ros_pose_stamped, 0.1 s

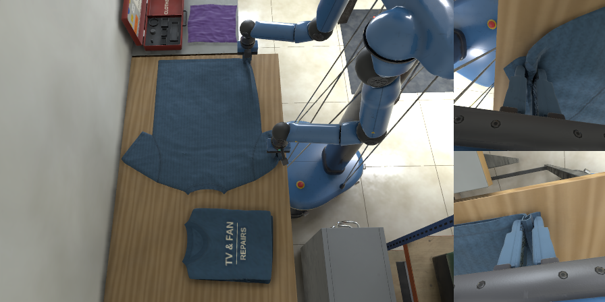R 388 -329 14, 1 0 -100, -100 -1 -1, 14. L 276 176 14, 0 0 -100, 100 0 0, 14. Base. Camera 450 787 1499, 3 -39 -92, -100 1 -3
right_pose: {position: {x: 0.3884, y: -0.3295, z: 0.0144}, orientation: {x: -0.710, y: 0.705, z: -0.003, w: 0.002}}
right_gripper: {position: 0.0143}
left_pose: {position: {x: 0.2758, y: 0.1758, z: 0.0145}, orientation: {x: 0.706, y: 0.708, z: 0.001, w: 0.002}}
left_gripper: {position: 0.0142}
base: {forward: 0.0000, left: 0.0000, turn_left: 0.000}

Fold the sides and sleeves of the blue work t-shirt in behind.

right_pose: {position: {x: 0.3876, y: -0.3294, z: 0.0112}, orientation: {x: -0.708, y: 0.706, z: 0.000, w: 0.000}}
right_gripper: {position: 0.0137}
left_pose: {position: {x: 0.2756, y: 0.1759, z: 0.0125}, orientation: {x: 0.706, y: 0.708, z: -0.001, w: 0.000}}
left_gripper: {position: 0.0138}
